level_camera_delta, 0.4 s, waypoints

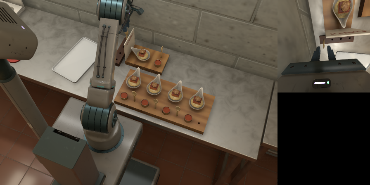R -81 1149 1117, 1 100 1, -38 1 -92, 24. Base. Camera 1279, -1 85 53, 100 1 0

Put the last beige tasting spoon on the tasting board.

R500567500 B500500500
